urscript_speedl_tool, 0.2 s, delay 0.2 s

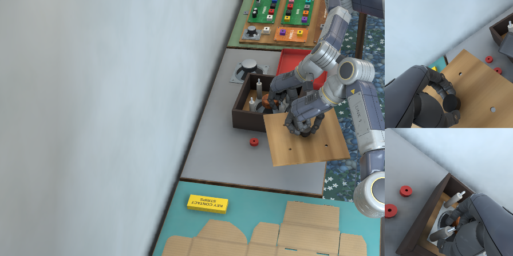R 158 1217 1395, -3 100 1, -95 -4 32, 15, tips 15 26 124, 15 69 125, 6 43 74, -10 40 66, -21 39 60. L 195 1097 1162, 0 100 0, 99 0 -17, 24, tips 15 -27 124, 24 -66 125, 6 -66 125, -11 -43 56, -22 -42 51. Base. Camera 1288, -7 67 74, 100 10 0

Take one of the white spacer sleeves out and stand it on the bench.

speedl(in_tool([0.000, 0.000, 0.000, 0.00, 0.00, 0.00]), a=5) # right
rq_move(226) # right
set_thumb([0.001, 0.018, 0.000]) # right
set_index([0.001, -0.016, 0.000]) # right
set_middle([0.000, 0.000, 0.000]) # right
set_ring([0.000, 0.000, 0.000]) # right
set_little([0.000, 0.000, 0.000]) # right
speedl(in_tool([0.000, 0.000, 0.000, 0.00, 0.00, 0.00]), a=5) # left
rq_move(230) # left
set_thumb([0.000, 0.000, 0.000]) # left
set_index([0.000, 0.000, 0.000]) # left
set_middle([0.000, 0.000, 0.000]) # left
set_ring([0.000, 0.000, 0.000]) # left
set_little([0.000, 0.000, 0.000]) # left
set_base([0.000, 0.000, 0.00])
